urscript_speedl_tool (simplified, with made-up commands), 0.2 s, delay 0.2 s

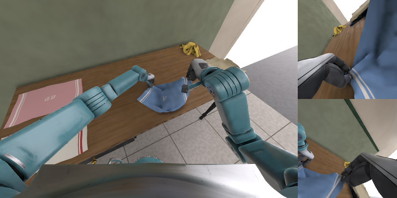R 188 317 352, 3 91 42, 6 -42 91, 0, tips 15 38 124, 22 49 125, 4 46 124. L 9 553 507, 0 100 1, -50 1 -87, 0, tips 18 -45 121, 23 -57 125, 5 -52 124. Base. Head 0 55. Camera 1369, 0 82 57, 100 0 0

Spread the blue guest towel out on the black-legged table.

right: speedl(in_tool([0.000, 0.000, 0.000, 0.00, 0.00, 0.00]), a=5)
right: rq_move(255)
right: set_thumb([0.000, 0.000, 0.000])
right: set_index([0.000, 0.000, 0.000])
right: set_middle([0.000, 0.000, 0.000])
left: speedl(in_tool([0.002, 0.008, -0.026, 0.00, 0.00, 0.00]), a=5)
left: rq_move(255)
left: set_thumb([-0.001, -0.008, -0.005])
left: set_index([-0.001, 0.008, -0.004])
left: set_middle([0.000, 0.000, 0.000])
set_base([0.000, 0.000, 0.00])
set_head([0.00, 0.00])
